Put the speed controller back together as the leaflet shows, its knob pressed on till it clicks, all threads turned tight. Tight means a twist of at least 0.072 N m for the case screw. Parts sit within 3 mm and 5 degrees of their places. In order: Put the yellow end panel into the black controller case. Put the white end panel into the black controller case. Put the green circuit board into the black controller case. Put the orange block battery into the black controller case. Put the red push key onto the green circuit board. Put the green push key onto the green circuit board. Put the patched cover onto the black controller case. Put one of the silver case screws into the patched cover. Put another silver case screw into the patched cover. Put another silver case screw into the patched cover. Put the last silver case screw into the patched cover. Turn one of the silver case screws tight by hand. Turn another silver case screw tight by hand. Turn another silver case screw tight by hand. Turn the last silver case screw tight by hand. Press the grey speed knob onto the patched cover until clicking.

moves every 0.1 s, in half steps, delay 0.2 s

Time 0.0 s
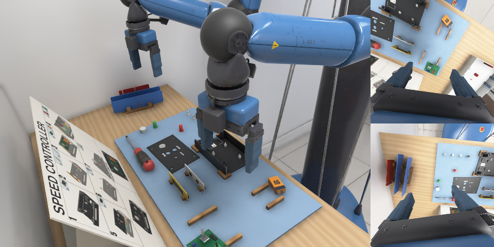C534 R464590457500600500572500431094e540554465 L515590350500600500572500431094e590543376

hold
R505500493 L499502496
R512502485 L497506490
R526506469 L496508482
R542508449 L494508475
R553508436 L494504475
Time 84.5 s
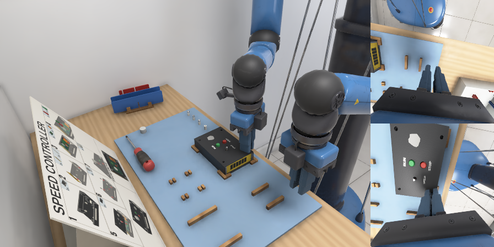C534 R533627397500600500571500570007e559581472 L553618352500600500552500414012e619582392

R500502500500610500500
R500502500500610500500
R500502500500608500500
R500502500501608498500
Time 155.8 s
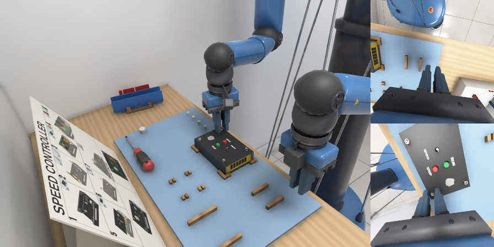C534 R518628422500600500410500457015e565582486 L553618352500600500552500414012e619582392

R500500500500392500500
R500500500500392500500
R500500500500392500500
R500500500500392500500
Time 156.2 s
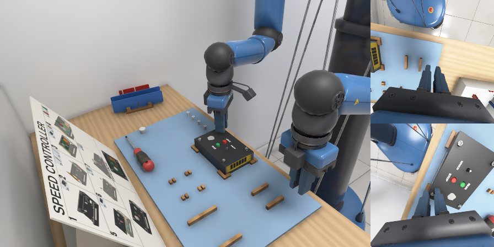C534 R518627422500600500470500404015e565582486 L553618352500600500552500414012e619582392

R500500500500392500500
R500500500500392500500
R500500500500392500500
R500500500500392500500
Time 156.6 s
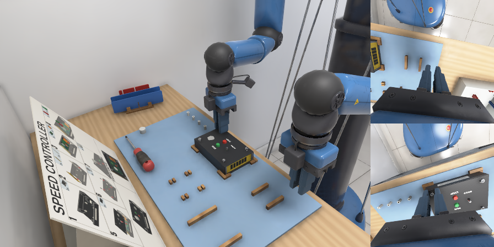C534 R518628422500600500550500414015e565582486 L553618352500600500552500414012e619582392

R500498500500392500500
R500498500500392500500
R500500500500392500500
R500500500500392500500
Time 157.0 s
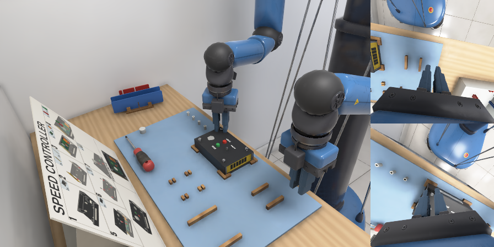C534 R518627422500600500598500479015e565582486 L553618352500600500552500414012e619582392

R500500500500392500500
R502500501500392500500
R502500501500392500500
R500500500499392502500
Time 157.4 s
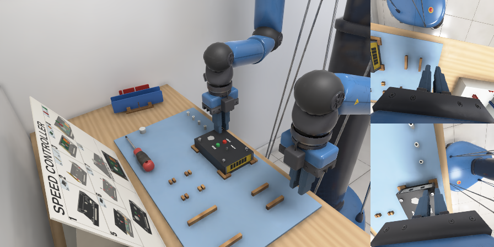C534 R518628422500600500581500558015e565582486 L553618352500600500552500414012e619582392

R500500500499392502500
R500500500500394500500
R500502500500410500500
R500504500500430500500
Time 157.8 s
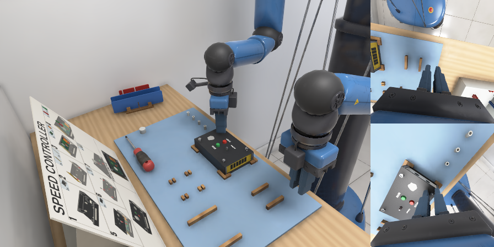C534 R518628422500600500511500599015e565582486 L553618352500600500552500414012e619582392

R499502502500460500500
hold
hold
hold
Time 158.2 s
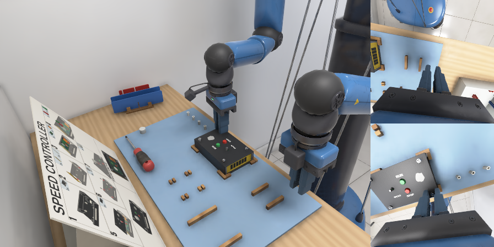C534 R518628422500600500460500592015e565582486 L553618352500600500552500414012e619582392

R502502501500500500491
hold
hold
hold
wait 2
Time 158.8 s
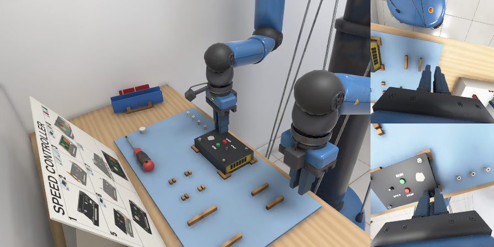C534 R518628422500600500459500591015e565582486 L553618352500600500552500414012e619582392

R500502500501520498500
R500502500501554498497
R500502500500584500500
R500502500500600500500
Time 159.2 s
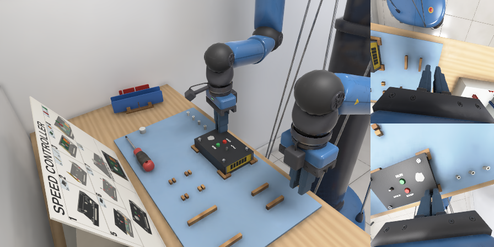C534 R518628422500600500465500593008e565582486 L553618352500600500552500414012e619582392

R500502500500608500500
R500502500500610500500
R500502500500610500500
R500502500500610500500
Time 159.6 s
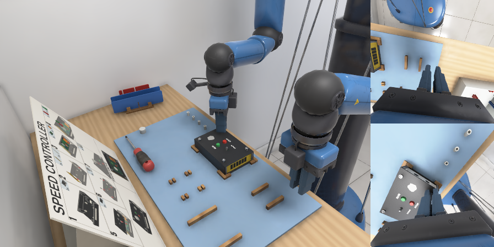C534 R518628422500600500534500594007e565582486 L553618352500600500552500414012e619582392

R500502500500610500500
R500502500500610500500
R500502500500610500500
R500502500500610500500
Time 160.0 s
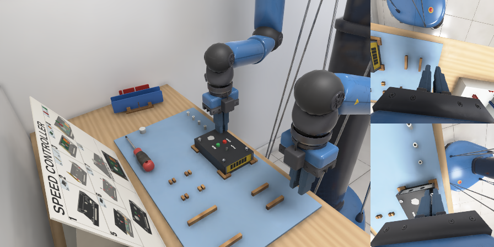C534 R518628422500600500592500538007e565582486 L553618352500600500552500414012e619582392

R500502500500608500500
R500502500500610500500
R500502500500610500500
R502502501500608500500
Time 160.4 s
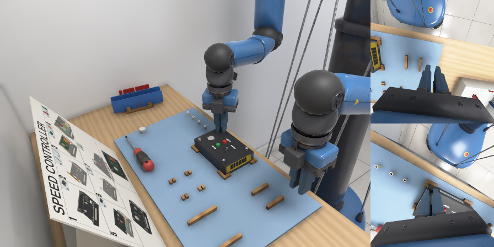C534 R518628422500600500591500458007e565582486 L553618352500600500552500414012e619582392

R502502501500610500500
R502502501500610500500
R500502500500610500500
R500502500500610500500
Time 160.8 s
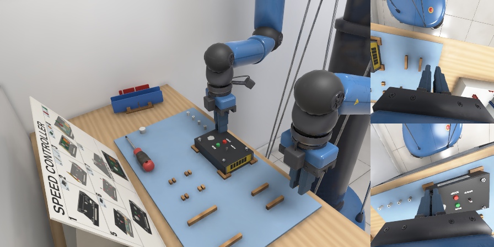C534 R518628422500600500529500404007e565582486 L553618352500600500552500414012e619582392

R500502500500610500500
R500502500500608500500
R500502500500604500500
R500502500500594500500
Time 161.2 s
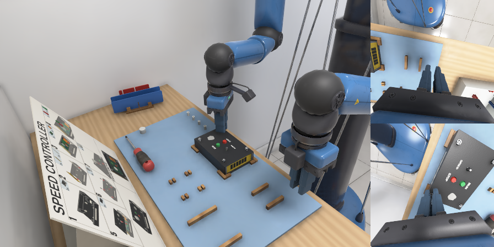C534 R518628422500600500449500414008e565582486 L554618352500600500552500414012e619582392

R500502500500568500500
R500502500500532500500
hold
hold
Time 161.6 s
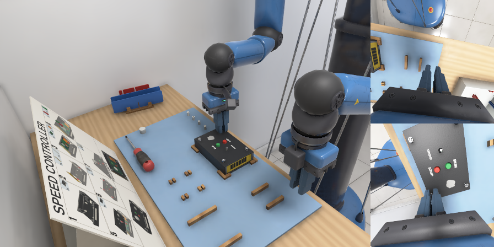C534 R518628422500600500406500465008e565582486 L553618352500600500552500414012e619582392

R500502500500514500500
R500502500500534500500
R500502500500566500500
R500502500500588500500
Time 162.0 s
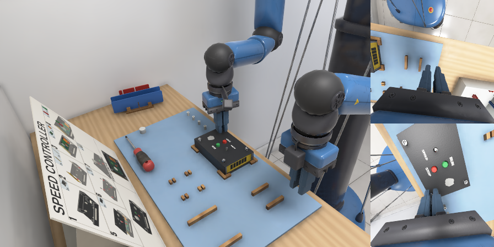C534 R518628422500600500404500472007e565582486 L553618352500600500552500414012e619582392

R502502501500576500500
R502500501500548500500
R502500501500522500500
R500498500
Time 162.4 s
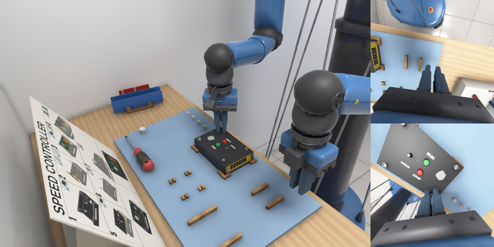C534 R518628422500600500403500526007e565582486 L553618352500600500552500414012e619582392

R500498500500502500500
hold
hold
R500498500500500500507
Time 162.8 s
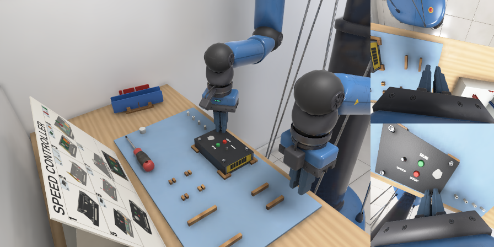C534 R518628422500600500407500536007e565582486 L553618352500600500552500414012e619582392

hold
hold
hold
hold
hold
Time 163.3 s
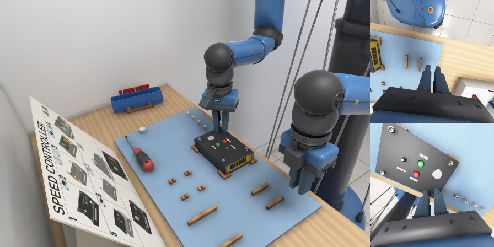C534 R518628422500600500407500536014e565582486 L553618352500600500552500414012e619582392

R500496500500494500500
R500490500500482500500
R501482498500464500500
R500476496500446500500
R500480491500430500500
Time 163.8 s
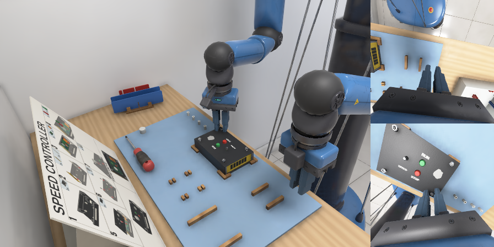C534 R518627422500600500405500530014e565582486 L553618352500600500552500414012e619582392

R499490486500422500500
R499498481500418500500
R500500479500416500500
R500500479500416500500
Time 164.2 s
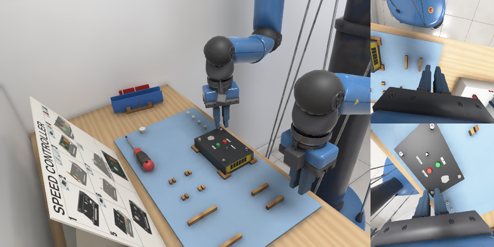C534 R518623420500600500402500480014e563582484 L553618352500600500552500414012e619582392

R499500481500416500500
R499500481500416500500
R500500479500416500500
R500498479500416500500
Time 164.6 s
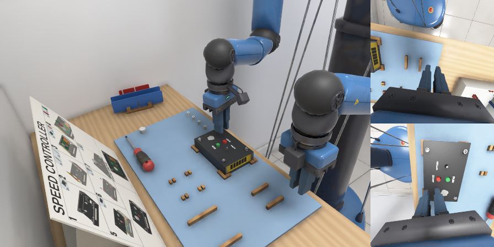C534 R518623416500600500434500425014e561582481 L553618352500600500552500414012e619582392

R500500479500416500500
R499500481500416500500
R499498481500416500500
R500500479500416500500
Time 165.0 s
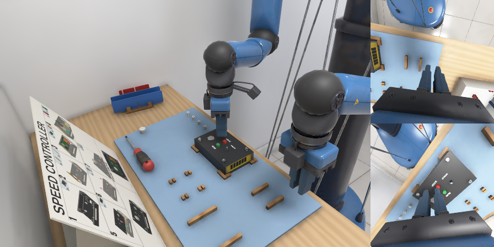C534 R518623411500600500493500400014e559582478 L553618352500600500552500414012e619582392

R500500479500416500500
R500498479500416500500
R499500481500416500500
R497500480500416500500
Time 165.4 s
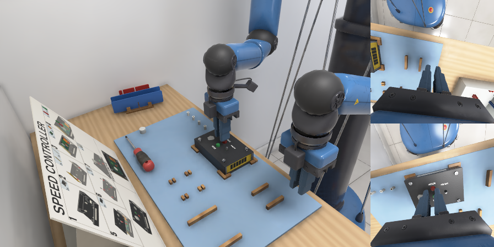C534 R517623407500600500554500416014e558581474 L553618352500600500552500414012e619582392

R498498478500416500500
R500498479500414500500
R500500479500414500500
R500500479500416500500
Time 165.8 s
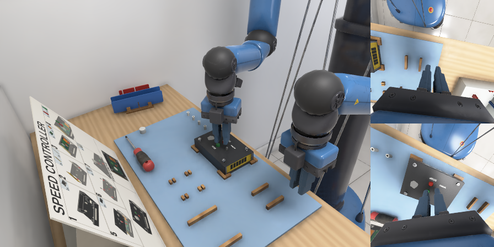C534 R517623402500600500594500466014e556581470 L553618352500600500552500414012e619582392

R499500481500416500500
R499498481498416499500
R500498479498416499500
R500500479500416500500
